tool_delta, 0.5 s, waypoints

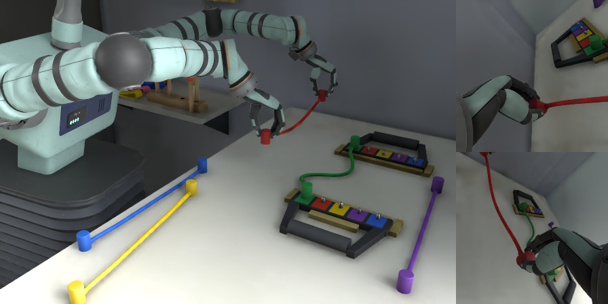R 87 414 979, 0 100 -1, 100 0 -2, 15, tips 13 25 104, 20 52 105, 5 53 105. L 275 414 1278, 1 100 0, -100 1 4, 15, tips 12 -24 104, 21 -51 105, 5 -53 105. Base. Camera 516, 0 43 90, 100 0 0

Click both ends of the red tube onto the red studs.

R410550485500500502485t501517494i499492497m499491496 L598448486500500499485t502479492i498510497m499510496 B500500500
